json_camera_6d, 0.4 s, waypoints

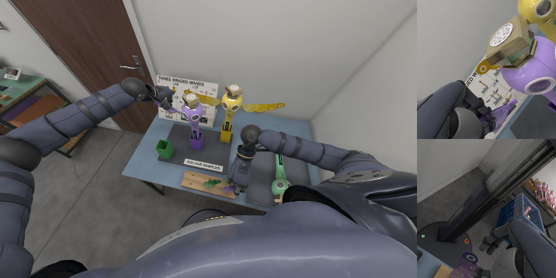R 123 184 573, -7 58 81, -23 79 -58, 27, tips 15 25 125, 24 66 126, 6 68 125, -10 40 66, -22 39 60. L -189 -153 657, -8 40 91, -48 79 -38, 0, tips 15 -40 124, 21 -50 126, 4 -49 125, -13 -47 121, -27 -49 109. Base. Head -16 57. Camera 810, 0 -54 -84
{"right": {"position": [0.123, 0.184, 0.573], "rotation": [0.972, 0.225, -0.075, -0.226, 0.786, -0.575], "gripper": 0.027, "thumb": [0.015, 0.025, 0.125], "index": [0.024, 0.066, 0.126], "middle": [0.006, 0.068, 0.125], "ring": [-0.010, 0.040, 0.066], "little": [-0.022, 0.039, 0.060]}, "left": {"position": [-0.189, -0.153, 0.657], "rotation": [0.874, 0.471, -0.124, -0.479, 0.789, -0.385], "gripper": 0.000, "thumb": [0.015, -0.040, 0.124], "index": [0.021, -0.050, 0.126], "middle": [0.004, -0.049, 0.125], "ring": [-0.013, -0.047, 0.121], "little": [-0.027, -0.049, 0.109]}, "base": [0.000, 0.000, 0.000], "head": [-0.280, 0.995]}

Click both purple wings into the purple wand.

{"right": {"position": [0.121, 0.209, 0.614], "rotation": [0.971, 0.225, -0.075, -0.227, 0.786, -0.574], "gripper": 0.011, "thumb": [0.015, 0.034, 0.125], "index": [0.024, 0.055, 0.126], "middle": [0.006, 0.060, 0.125], "ring": [-0.010, 0.040, 0.066], "little": [-0.021, 0.039, 0.059]}, "left": {"position": [-0.190, -0.153, 0.657], "rotation": [0.874, 0.471, -0.124, -0.479, 0.789, -0.385], "gripper": 0.000, "thumb": [0.017, -0.073, 0.106], "index": [0.018, -0.026, 0.113], "middle": [0.004, -0.043, 0.122], "ring": [-0.011, -0.042, 0.119], "little": [-0.027, -0.049, 0.109]}, "base": [0.000, 0.000, 0.000], "head": [-0.280, 0.995]}
